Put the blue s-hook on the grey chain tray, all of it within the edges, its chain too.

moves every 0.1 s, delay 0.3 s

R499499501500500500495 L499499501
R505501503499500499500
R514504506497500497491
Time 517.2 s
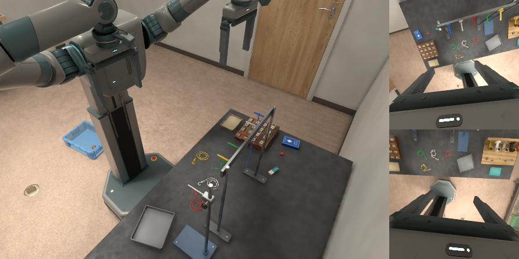C545 R440620409500600500434500425128e373569360 L534607450500600500434500425128e534556533

R528509510495499494500
R540513514493499491490
R551516518491499489500e542491510 L500500502
R558518520490498487489e549489515
R562519522489498487500e553489517
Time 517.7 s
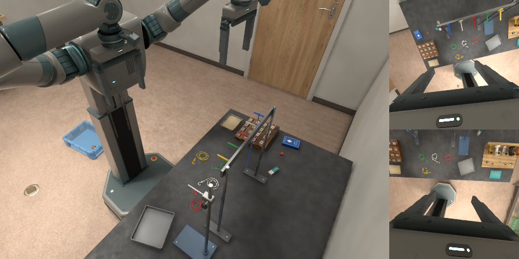C545 R447623411505600496434500425104e379568361 L534607449500600500434500425128e534556533

R563519522489498486490e556492519
R564519522489498486500e557495521
R564519521489498485489e556497524
R564518521489498485500e556499526
R564517520489498485489e556502529
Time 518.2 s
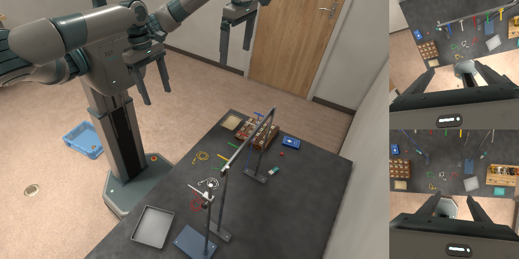C545 R473631419523595481436500423083e401563369 L534607450500600500434500425128e534556533

R564517520489498485500e556505530
R564517519489498485490e555508532
R564516519489498485500e553510534
R564516518489498485489
R565516516489498486500
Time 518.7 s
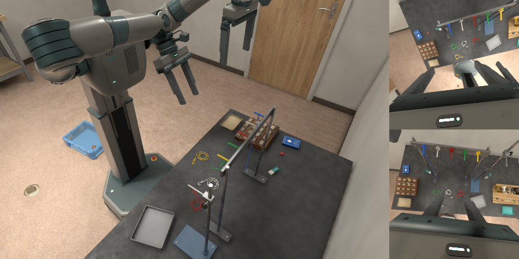C545 R500639428542585468438501422051e424563382 L534607450500600500434500425128e534556533

R565515514489498485500
R566515512489498485500
R566515509489498485500
R562513504489498486500
R557512499490498487500
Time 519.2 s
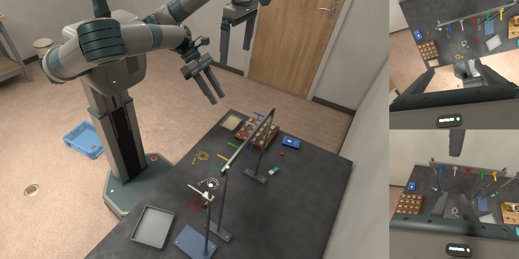C545 R527646435558570457440500420040e445570397 L534608450500600500434500425128e534556533

R546509494492499489500
R534506491494499491500
R521503491496499494500
hold
R503499497
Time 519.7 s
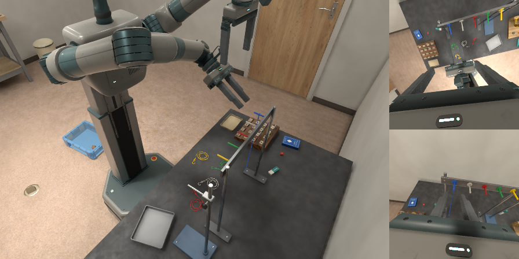C545 R550651435568553450441500419040e457579408 L534608450500600500434500425128e534556533

R499498499499500499500
hold
hold
R506504493500500500495
R514509486500500500489
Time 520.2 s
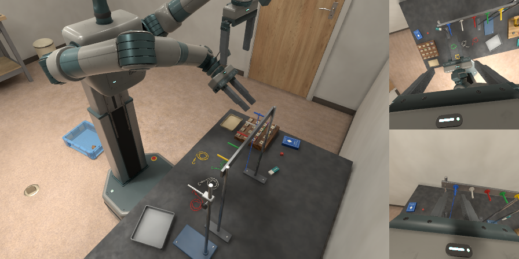C545 R553651434570550449442500419040e458580408 L534607450500600500434500425128e534556533

R520513480
R521514480500500499493
R517512484
R512509489
R506504494
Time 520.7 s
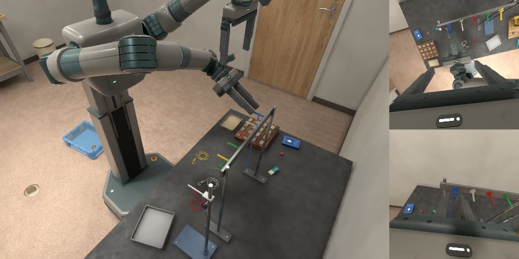C545 R559655428570550449442500419022e459585407 L534608450500600500434500425128e534556533

hold
hold
R498499500500500500497
hold
R498499500500500500497
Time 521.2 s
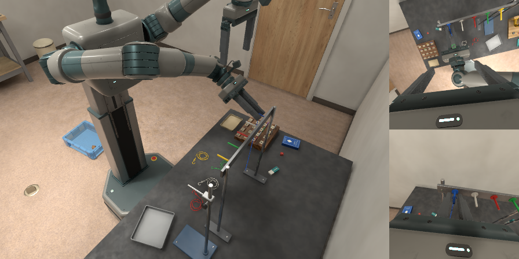C545 R563658426571550449442500419022e460587406 L534607450500600500434500425128e534556533

hold
R498499500500500500497
hold
R499499500500500500496
hold
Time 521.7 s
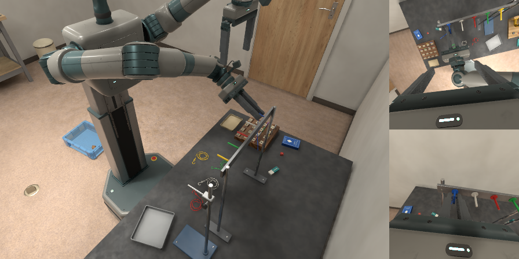C545 R563658426570550449442500419015e460587406 L534608450500600500434500425128e534556533

hold
R498499500
hold
hold
hold
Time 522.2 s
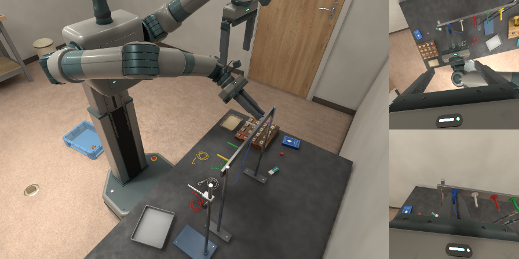C545 R563658426570550449442500419015e460588407 L534608450500600500434500425128e534556533

hold
R497498500
R496498500
hold
hold
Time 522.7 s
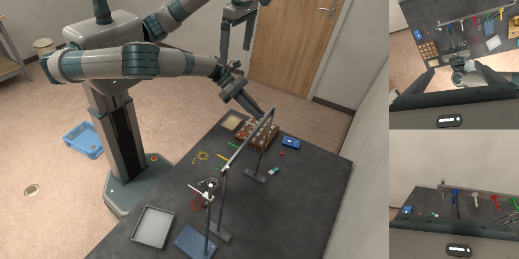C545 R563658426570550449442500419015e460587406 L534608450500600500434500425128e534556533

hold
hold
hold
hold
hold
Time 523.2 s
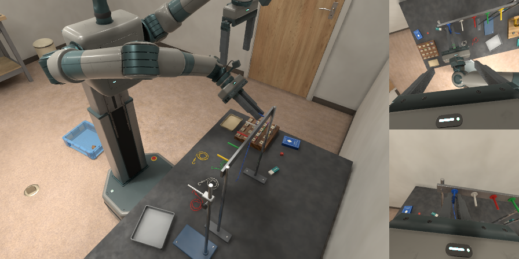C545 R562658426570550449442500419015e460587406 L534608450500600500434500425128e534556533

R497498501500500500505
R496497502
R493497504
R490497506
R486498509
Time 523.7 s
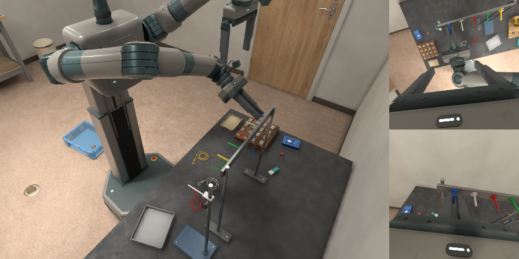C545 R562657426570550449442500419015e459587406 L534608450500600500434500425128e534556533

R483498511
R479498514
R476498515
R472499511
R467500506501501501500
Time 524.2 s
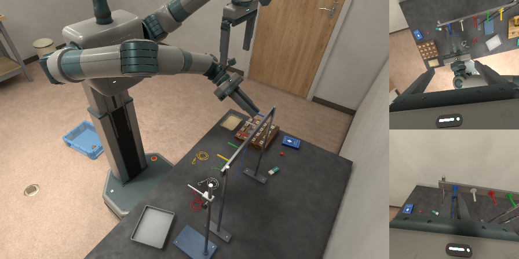C545 R557657430570550449442500419015e459585407 L534608450500600500434500425128e534556533

R462500495502502502500
R456501486502503502500
R451501476502503502500
R447502469502503503500e472489467
R446502464503503503500e467488464
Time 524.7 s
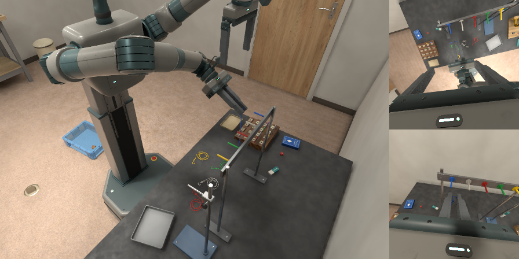C545 R543657431569551449441500419015e455582403 L534608450500600500434500425128e534556533

R446502461503504503500e464490462
R447502460503504503500
R447502459503504503500
R448502458502504503500
R448502458502504503500
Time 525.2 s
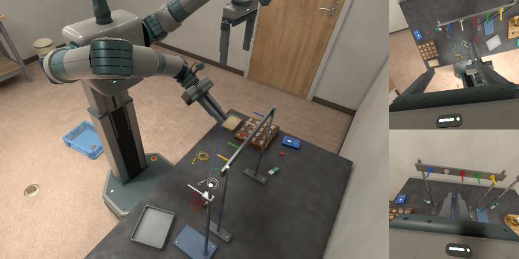C545 R522658416565556449438501422015e442577388 L534608450500600500434500425128e534556533

R449502458502504503500
R449501458503504503500e446497465
R449502458503503504500e442498467
R449502458503503504500e439499470
R449502458502503503500e436502471
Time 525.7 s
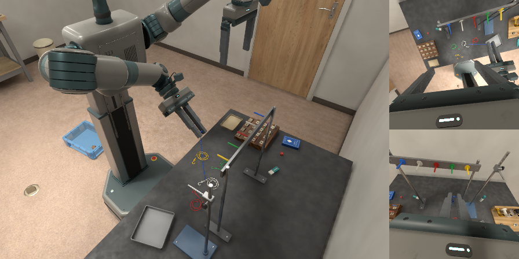C545 R502659399560560447434501425015e423576372 L534608450500600500434500425128e534556534

R449501458502504503500
R449501458502504503500
R450501459503504503500e425516476
R452501461503503503500e424524478
R455501463502503503500
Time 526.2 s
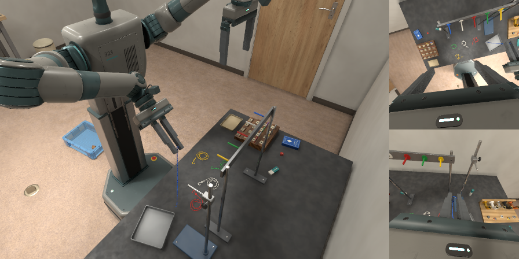C545 R481660380555564447430501428015e395576360 L534607450500600500434500425128e534556534

R460500468502503502500e436523489
R465500473e443527492
R472500479501502501500e454524495
R477500484e465518498
R484499489500501501500e477510500
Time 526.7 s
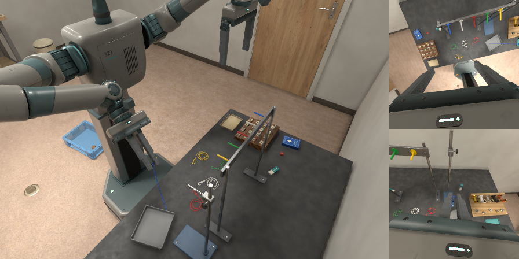C545 R464661365551568448428501431015e366586353 L534607449500600500434500425128e534556533

R488499493500501501500
hold
hold
hold
hold
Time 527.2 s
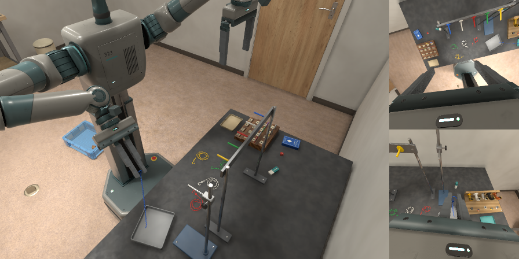C545 R457661360549569447427501432015e355591352 L534607449500600500434500425128e534556533

hold
hold
hold
R501498502
hold
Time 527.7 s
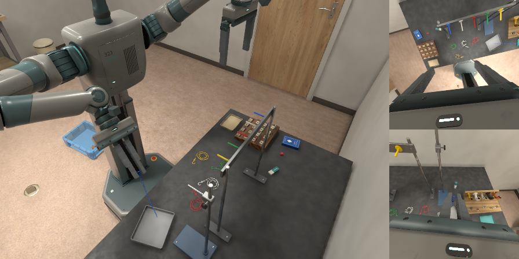C545 R457661360549569447427500432015e354591352 L534607449500600500434500425128e534556533

hold
hold
hold
hold
hold
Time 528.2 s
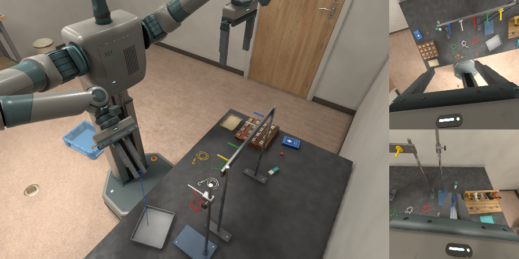C545 R457661360549569447427500432015e355590352 L534607449500600500434500425128e534556533

hold
R499507502501500501500
R499515502502500502500
R499526502504500503500
R499533501505500504500
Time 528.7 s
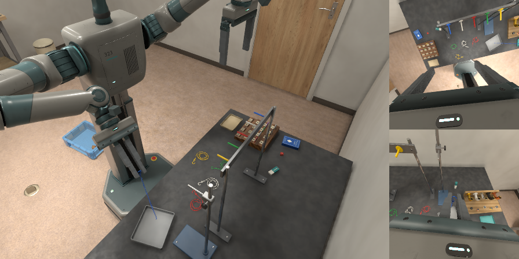C545 R457661360549570447427500432015e355590352 L534607449500600500434500425128e534556533

R499539502506500505500e510523493
R499542502506500505500e511526493
R499543502506500506500e512526493
R499544502506500506500e512523494
R499544502506500506500e513520495
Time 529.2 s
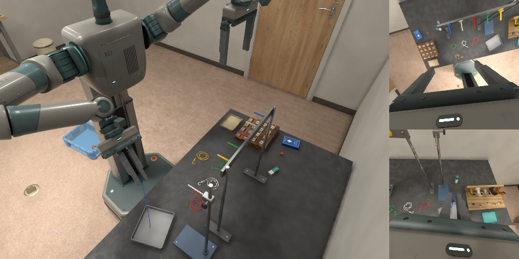C545 R457675360544576452426501432015e358598350 L534607449500600500434500425128e534556533

R499544502506500505500e513518496
R499544502506500505500e513517496
R499544502506500505500e516516497
R499544502506500505500e514521497
R499544502506500505500e510530497
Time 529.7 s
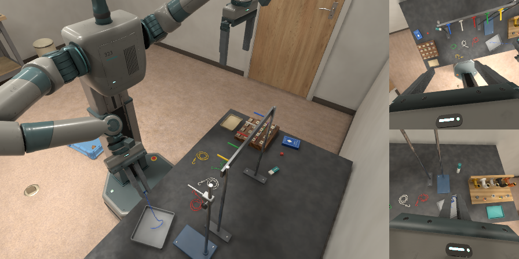C545 R457694360538583459426500432015e363606348 L534607449500600500434500425128e534556533

R499544502506500506500e510530497
R499544501506500506500
R500543501506499505500
R500544501506500505500
R500544501506500505500
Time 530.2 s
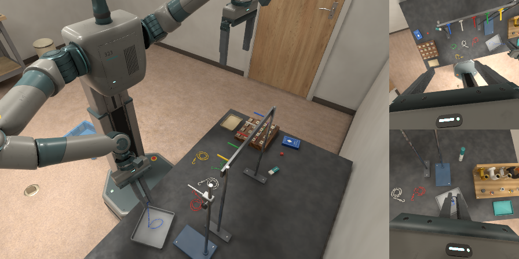C545 R457713360530589466426500433015e368616347 L534607449500600500434500425128e534556533

R501544500506500505500
R501543500506500505500e520517501
R501543500507500506500e523516502
R501543499506500506500e525518503
R502543499506500506500e523519503
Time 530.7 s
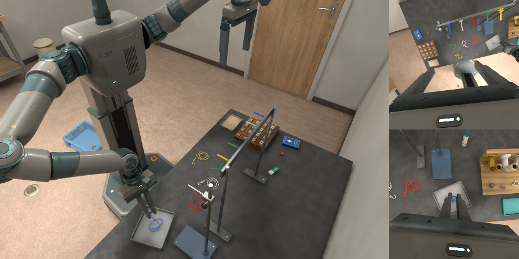C545 R457732360523594475426500432015e375625347 L534607449500600500434500425128e534556533

R502541499506500505500
R503537498505500504500e515523504
R502532498504500503500e511528505
R502527498503500503500e509525505
R501521499503500502500
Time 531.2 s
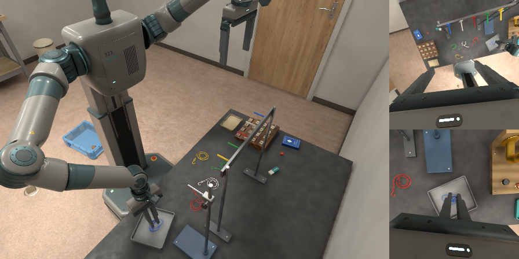C545 R458750359515597483426500432015e383633348 L534608449500600500434500425128e534556533

R501515499502500502500
R501509500
hold
hold
hold
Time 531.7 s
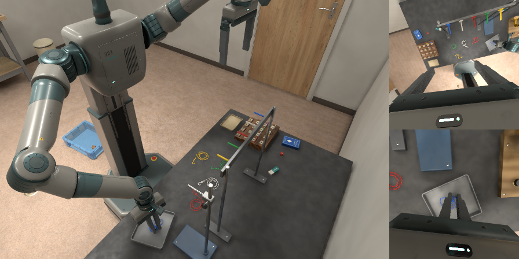C545 R459759358512598487426500432015e386640350 L534607449500600500434500425128e534556534

R499499501
hold
hold
R498499500
hold
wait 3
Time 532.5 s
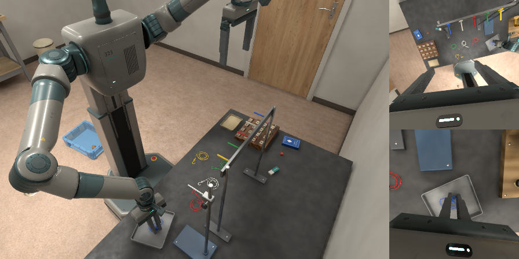C545 R459759358511598487426500432015e386640350 L534607450500600500434500425128e534556534

R500499501500500500521
hold
hold
hold
R499495502
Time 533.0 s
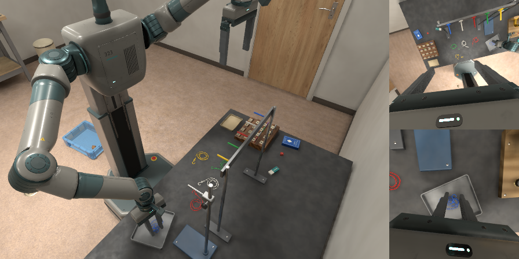C545 R459759358511599487426500432036e386640350 L534607449500600500434500425128e534556534

R497488504
R495476506
R492462509
R490450511
R488443513e480466494
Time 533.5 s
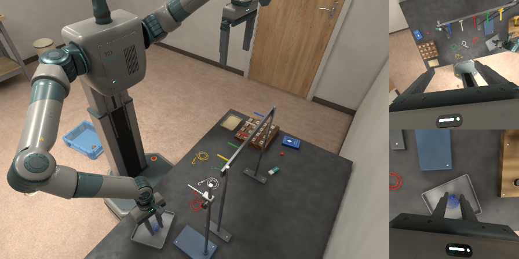C545 R458756358511599487426500432036e385638349 L534608449500600500434500425128e534556534

R488446513e484469496
R490454511e486473497
R493468508
R496482505
hold
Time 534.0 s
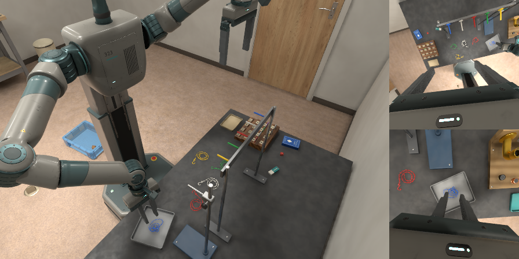C545 R454736363512598487426500432036e376626347 L534607450500600500434500425128e534556534

hold
hold
hold
hold
hold
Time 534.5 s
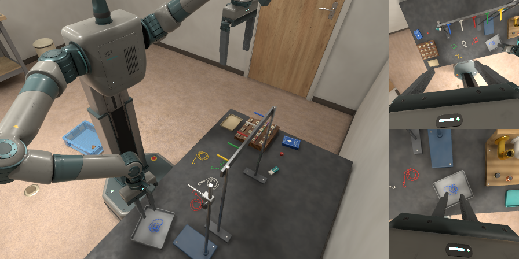C545 R453731364512599487426500432036e375624347 L534608449500600500434500425128e534556533

hold
hold
hold
hold
hold
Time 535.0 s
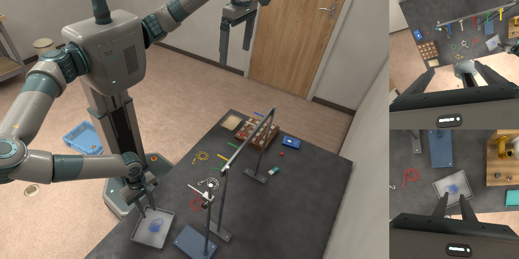C545 R453731364511599487426500432036e375624347 L534607449500600500434500425128e534556533

done
